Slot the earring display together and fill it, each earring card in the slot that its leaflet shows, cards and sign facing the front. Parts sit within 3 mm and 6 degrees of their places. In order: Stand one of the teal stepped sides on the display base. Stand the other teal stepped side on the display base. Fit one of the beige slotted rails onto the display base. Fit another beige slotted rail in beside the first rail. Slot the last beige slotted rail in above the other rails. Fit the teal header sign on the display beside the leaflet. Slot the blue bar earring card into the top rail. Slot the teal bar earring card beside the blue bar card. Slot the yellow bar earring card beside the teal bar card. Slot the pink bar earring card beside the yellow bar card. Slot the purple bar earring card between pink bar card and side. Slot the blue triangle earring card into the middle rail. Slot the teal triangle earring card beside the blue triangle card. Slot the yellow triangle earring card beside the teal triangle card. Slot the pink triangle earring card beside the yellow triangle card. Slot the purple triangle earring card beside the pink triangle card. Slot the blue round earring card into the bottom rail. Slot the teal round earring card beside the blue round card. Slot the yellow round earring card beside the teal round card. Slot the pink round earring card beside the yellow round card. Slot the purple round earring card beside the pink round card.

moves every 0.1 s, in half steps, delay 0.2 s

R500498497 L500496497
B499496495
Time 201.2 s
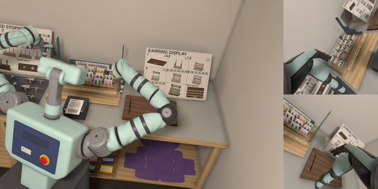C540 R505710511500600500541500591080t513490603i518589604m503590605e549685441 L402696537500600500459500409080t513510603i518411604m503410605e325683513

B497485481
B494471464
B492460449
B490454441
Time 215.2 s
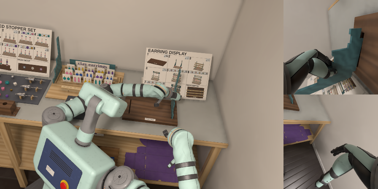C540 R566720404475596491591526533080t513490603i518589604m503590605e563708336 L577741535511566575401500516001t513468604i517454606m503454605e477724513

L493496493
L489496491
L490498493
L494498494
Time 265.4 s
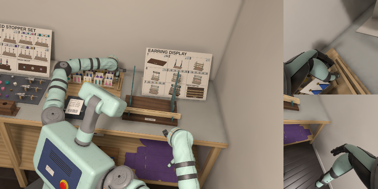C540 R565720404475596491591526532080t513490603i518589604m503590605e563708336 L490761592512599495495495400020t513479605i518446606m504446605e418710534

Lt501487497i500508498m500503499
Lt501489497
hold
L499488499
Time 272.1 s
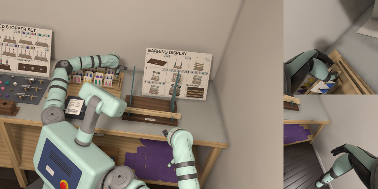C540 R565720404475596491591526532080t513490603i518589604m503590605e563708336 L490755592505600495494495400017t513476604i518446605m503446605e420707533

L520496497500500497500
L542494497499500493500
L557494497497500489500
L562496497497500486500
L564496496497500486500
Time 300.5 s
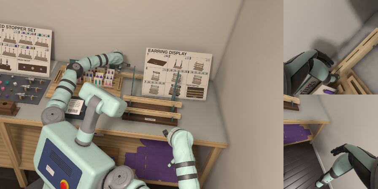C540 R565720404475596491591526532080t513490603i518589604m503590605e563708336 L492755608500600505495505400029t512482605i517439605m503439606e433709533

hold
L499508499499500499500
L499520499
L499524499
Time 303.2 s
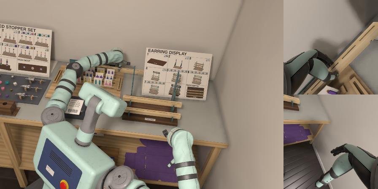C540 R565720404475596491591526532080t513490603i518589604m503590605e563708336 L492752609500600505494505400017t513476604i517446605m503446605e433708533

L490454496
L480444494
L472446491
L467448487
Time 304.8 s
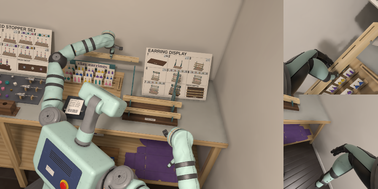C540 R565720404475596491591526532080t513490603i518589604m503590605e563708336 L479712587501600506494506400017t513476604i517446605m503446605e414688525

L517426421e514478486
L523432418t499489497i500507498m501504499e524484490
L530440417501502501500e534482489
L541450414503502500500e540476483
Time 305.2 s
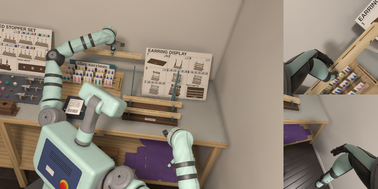C540 R565720404475596491591526532080t513490603i518589604m503590605e563708336 L483696571501600508494508400017t513476604i517446605m503446605e415682521

L553462414e550476482
L561478417503500500500e557476480
L571498424503500500500
L577516435
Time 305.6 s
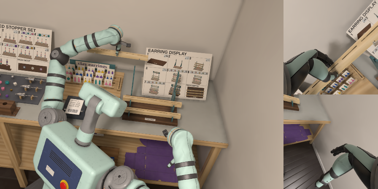C540 R565720404475597491591526532080t513490603i518589604m503590605e563708336 L493687553501600510493510401017t512476604i518446605m504445605e424677517

L579532446501502499500t502489497
L579548458504502499500
L576556469
L575562479501500499500
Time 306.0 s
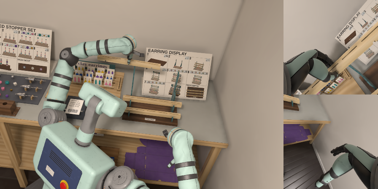C540 R565720404475596491591526532080t513490603i518589604m503590605e563708336 L513694538501599513493513401017t512476604i518446605m504445605e438675512

L574566486503500497500
L571572492503502497500
L566574499503502497500
L564572507
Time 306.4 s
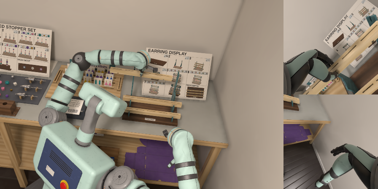C540 R566720404475597491591526532080t513490603i518589604m503590605e563708336 L528707535501599514493514401017t512476604i518446605m504446605e453680511

L561568513501502499500
L545552517
L527534518
L510516513503500497500
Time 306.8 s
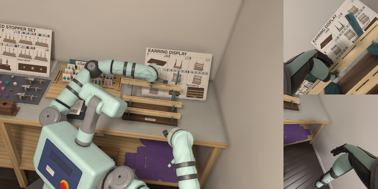C540 R566720404475596491591526532080t513490603i518589604m503590605e563708336 L543724537501599515492515401017t512476604i518446605m504446605e465690510

hold
hold
hold
L497496500
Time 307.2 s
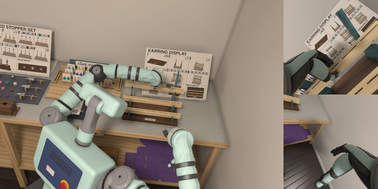C540 R565720404475597491591526532080t513490603i518589604m503590605e563708336 L546727539503599516492516402017t512476604i518446605m504446605e467692510

hold
L497498500500498500500
L497500500501496501500
L496502499501494504500
L496502499500494503500t502489497
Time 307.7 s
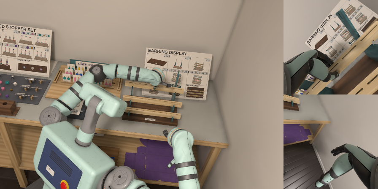C540 R565720404475596491591526532080t513490603i518589604m503590605e563708336 L546727539502599516493516402017t512476604i518446605m504446605e468693510

L497500500
hold
L496498499
L496498499
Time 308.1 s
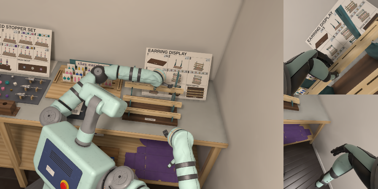C540 R566720404475596491591526532080t513490603i518589604m503590605e563708336 L546728539500599516496516401017t513476604i518446605m504446605e469693509

L496500499
hold
L497500500
L497502500
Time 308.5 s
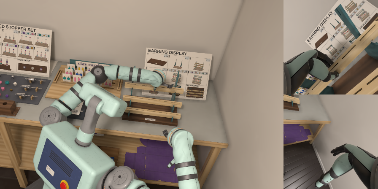C540 R565720404475596491591526532080t513490603i518589604m503590605e563708336 L546729539500599516496516401017t513476604i518446605m504446605e469693509

hold
hold
L493500501
L489500500
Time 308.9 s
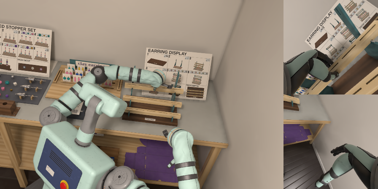C540 R565720404475597491591526532080t513490603i518589604m503590605e563708336 L546729539500599516496516401017t513476604i518446605m504446605e469693509

L486500500
L487500501
L492500500
L494500500
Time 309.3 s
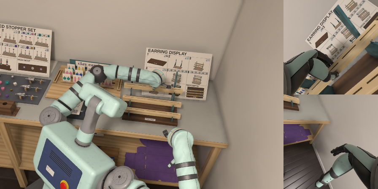C540 R565720404475596491591526532080t513490603i518589604m503590605e563708336 L544729539500599517496517401017t513476604i518446605m504446605e467693510

L494500500
L494502500
L494502500
L493502501
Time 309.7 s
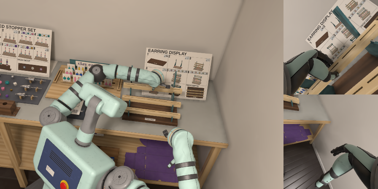C540 R566720404475596491591526532080t513490603i518589604m503590605e563708336 L544729539500599517496517401017t513476604i518446605m504446605e467692511

hold
L493500501
hold
L493496499
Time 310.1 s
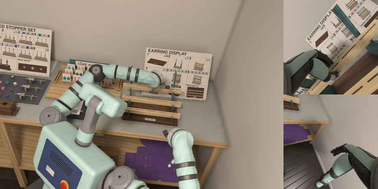C540 R566720404475596491591526532080t513490603i518589604m503590605e563708336 L543730539500599516496516401017t514476604i518446605m504446605e466693511

L496498499
L500498497
L503496497
L507496499
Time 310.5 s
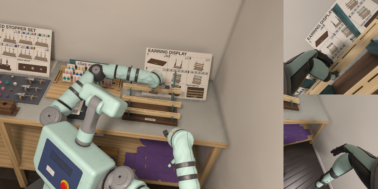C540 R565720404475596491591526532080t513490603i518589604m503590605e563708336 L543730539500599516496516401017t514476604i518446605m504446605e466693511

L507496499
L507496499
hold
hold
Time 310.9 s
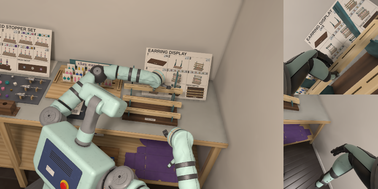C540 R565720404475596491591526532080t513490603i518589604m503590605e563708336 L545730539500599516496516401017t514476604i518446605m504446605e469694509

L496496499
hold
Lt499489497
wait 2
L496496501
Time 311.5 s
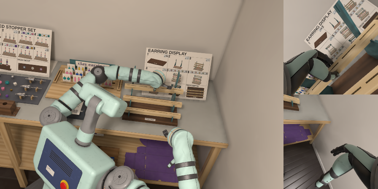C540 R565720404475596491591526532080t513490603i518589604m503590605e563708336 L546730539500599516496516401017t513476604i518446605m504446605e469694509

hold
hold
hold
L496498499496500501500
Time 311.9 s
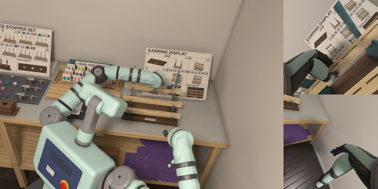C540 R565720404475596491591526532080t513490603i518589604m503590605e563708336 L546730539500599516496516401017t513476604i518446605m504446605e469694509

L496500499492500503500
L497500497
L496498496
L494496494500498500500
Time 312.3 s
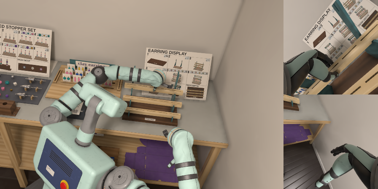C540 R565720404475596491591526532080t513490603i518589604m503590605e563708336 L546731539499599512496512401017t513476604i518446605m504446605e469694509

L496498493
L497498494
hold
L497498497494500500500
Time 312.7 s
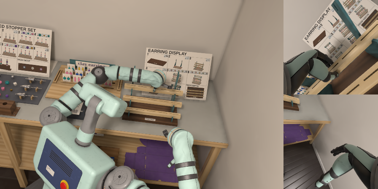C540 R565720404475596491591526532080t513490603i518589604m503590605e563708336 L546731538498599513497512401017t513476604i518446605m504446605e469694509

L497498500489500500500
L497498503486500500500t502490497
L497500503486502500500
L496500504492500500500
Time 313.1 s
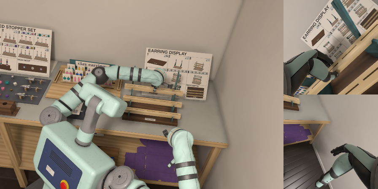C540 R565720404475596491591526532080t513490603i518589604m503590605e563708336 L546731538498600505497505400017t513476604i518446605m504445606e470695509

L496500504494500500500
L496500501497500500500
hold
hold
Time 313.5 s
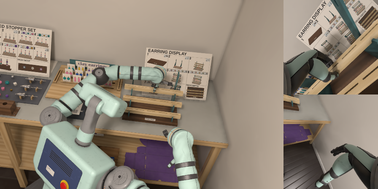C540 R565720404475596491591526532080t513490603i518589604m503590605e563708336 L546732539498600500496500400017t513476604i518446605m504446605e470696510

Lt501492498i499505498m500503499
Lt500497500i500502500m500501500
Lt500501500i500499500m500499500
Lt500501500i500498500m500498500
Lt500501500i500498500m500498500
Lt500502500i500497500m500497500
Lt500504500i500496500m500496500
hold
Lt500501500m500497500
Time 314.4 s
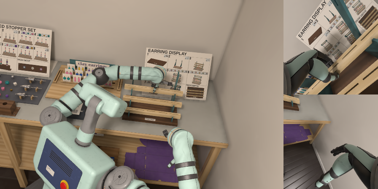C540 R565720404475596491591526532080t513490603i518589604m503590605e563708336 L546732539498600500496500400024t513480605i518443605m504443606e470696510

Li500498500
hold
hold
hold
L494476497506502497500t500494500i500504500m500506500
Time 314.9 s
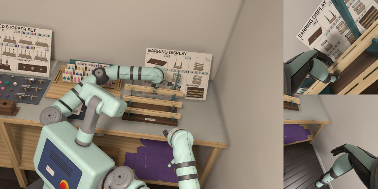C540 R565720404475596491591526532080t513490603i518589604m503590605e563708336 L546732539498600500496500400029t513481605i518440605m504439606e470696510

L493454499508504494500
L487444516507504496500m500506500
L477440540t500500499m500501500
L462442558501500496500t500493498i500504499m500503499
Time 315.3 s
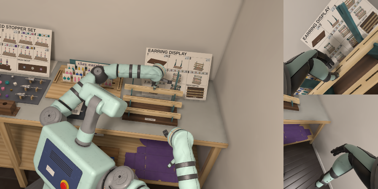C540 R565720404475596491591526532080t513490603i518589604m503590605e563708336 L545724540500600505494505400019t513476605i518443605m504445606e468693510

L446446568500500494500t500499500i500501500m500501499
L433454572500500494500t500497500i500502500m500502499
L425464572500500494500t501489496i500508498m500505498
L421474571500500494500t500502501i500500501m500499501
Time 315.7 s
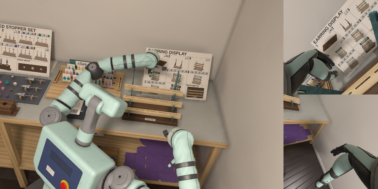C540 R565720404475596491591526532080t513490603i518589604m503590605e563708336 L534713555504600505494505400015t513474604i518445605m504447605e459690515

L418480568501500493500i500498501
L414488566
L412494565500500494500i500499500
L411500563500498494500t500501500
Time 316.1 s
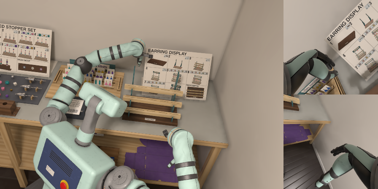C540 R565720404475596491591526532080t513490603i518589604m503590605e563708336 L517709570508600506494506400015t513474605i518446605m504446606e443691523

L411504563500498494500
L411510561500500494500
L411514558500500494500e434518513
L411518558500500494500
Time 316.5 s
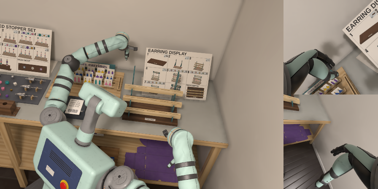C540 R565720404475596491591526532080t513490603i518589604m503590605e563708336 L495711586513599506495506400016t513475605i518446605m504446606e426695529

L411522555500500494500
L412528554500500494500
L414530552500500494500
L412536551500498494500
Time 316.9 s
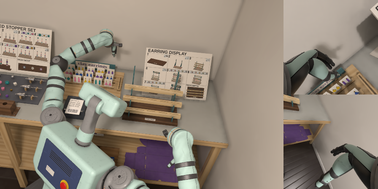C540 R565720404475596491591526532080t513490603i518589604m503590605e563708336 L478716597517598506495506400016t513475605i518446605m504446606e411700530

L416542549501498493500
L419548547501500493500
L422554544500500494500
L431562541500500494500
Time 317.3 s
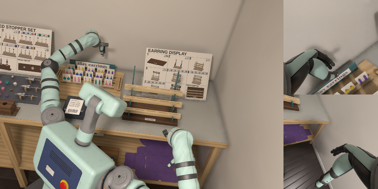C540 R565720404475596491591526532080t513490603i518589604m503590605e563708336 L458728610523597506496507400016t513475605i518446605m504446606e400706530

L439568535
L455562525e489514500
L473548516
L489524506
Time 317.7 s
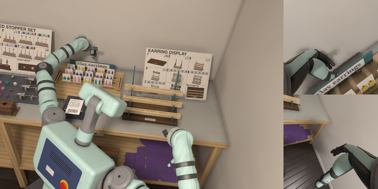C540 R565720405475597491591526532080t513490603i518589604m503590605e563708336 L446742617524597506496507400016t513475605i518446605m504446606e394711529

L496506499
hold
L500496497
hold
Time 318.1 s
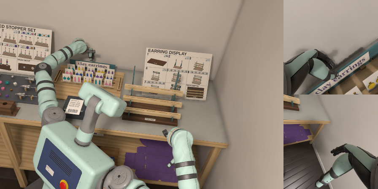C540 R565720404475597491591526532080t513490603i518589604m503590605e563708336 L445745617524597506496507400016t513475605i518446605m504446606e393711529

hold
L503496497
hold
L501496496
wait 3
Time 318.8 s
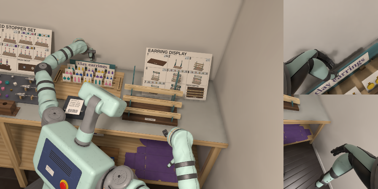C540 R565720404475597491591526532080t513490603i518589604m503590605e563708336 L446745617524597506496507400016t513475605i518446605m504446606e393711529

L500512497
L500526497499500499500
L499534496
L499536496
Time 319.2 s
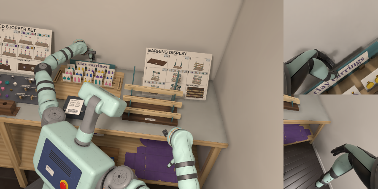C540 R565720404475596491591526532080t513490603i518589604m503590605e563708336 L446748617525597505496507400016t513475605i518446605m504446606e393712529

L499532499
L499524499
L500512497
hold
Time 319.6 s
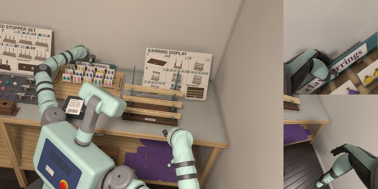C540 R565720405475597491591526532080t513490603i518589604m503590605e563708336 L446756617525597505496506400016t513475605i518446605m504446606e392714529

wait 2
Lt500495500i500504500m500506500
hold
Lt500495500i500505500m500506499
Lt500495500i500505500m500506499
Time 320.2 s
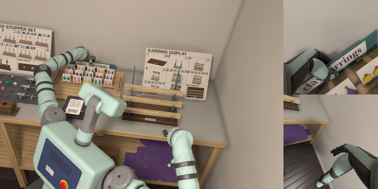C540 R565720404475597491591526532080t513490603i518589604m503590605e563708336 L446756617525597505496506400012t513473605i518448605m504449606e392714529

Lt500495500i500505500m500505500
Lt500495500i500505500m500505500
Lt500500499i500505500m500499500
Lt500494498i500503499m500502499
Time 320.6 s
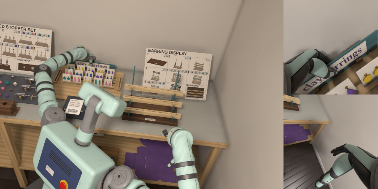C540 R565720404475597491591526532080t513490603i518589604m503590605e563708336 L446756617525597505496506400002t513469605i518454605m504454606e392714529

Lt501489496i499505497m500504498
Lt501484494i499507496m500506497
hold
hold
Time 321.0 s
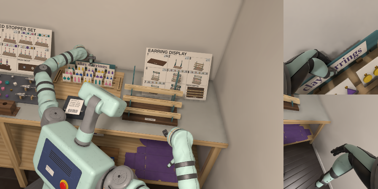C540 R565720405475596491591526532080t513490603i518589604m503590605e563708336 L446756617525597505496506400000t513467604i517455605m504455606e392714529

Lt502487495
Li500508497
Lt503487495
hold
hold
Lt502487495
Lt501487495
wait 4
L499482499
L499466499
L499456496
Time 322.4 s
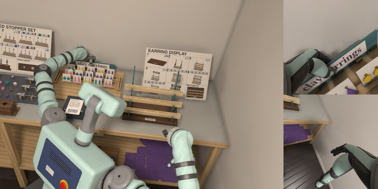C540 R565720405475597491591526532080t513490603i518589604m503590605e563708336 L446756617525597505496506400000t513467604i518455605m504455605e392714529

L499456496
L500470497
hold
hold
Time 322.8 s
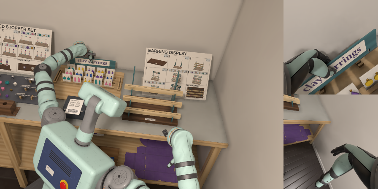C540 R565720404475597491591526532080t513490603i518589604m503590605e563708336 L446748617525597505496506400000t513467604i518455605m504455605e393712529

hold
L506476486
L514452472
L528436458503500500500
